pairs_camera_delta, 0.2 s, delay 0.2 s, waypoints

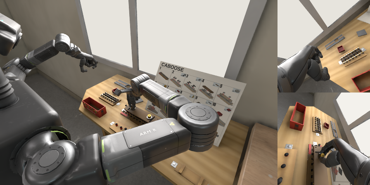R -34 76 797, 4 83 56, -37 -51 78, 10, tips 15 35 124, 23 59 125, 6 60 125, -10 41 57, -21 41 52. L -307 -137 907, 4 83 56, -65 45 -62, 23, tips 17 -20 106, 17 -74 107, 6 -44 74, -10 -40 66, -21 -39 59. Base. Camera 586, -3 -82 -56

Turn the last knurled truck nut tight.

R: position x=-1 y=-1 z=+1 rotation rx=+1.8 ry=+33.5 rz=+23.0 grip=-10 thumb thumb_x=+2 thumb_y=+16 thumb_z=-6 index index_x=-1 index_y=-7 index_z=-2 middle middle_x=+0 middle_y=-8 middle_z=-4 ring ring_x=-1 ring_y=+2 ring_z=-1 little little_x=+0 little_y=+2 little_z=-1 | L: position x=+0 y=+0 z=+0 rotation rx=+0.0 ry=+0.1 rz=+0.3 grip=+1 thumb thumb_x=+0 thumb_y=+1 thumb_z=+0 index index_x=+0 index_y=+0 index_z=+0 middle middle_x=+0 middle_y=+0 middle_z=+0 ring ring_x=+0 ring_y=+0 ring_z=-1 little little_x=+0 little_y=+0 little_z=+0 | base forward=+0 left=-1 turn_left=+0.0
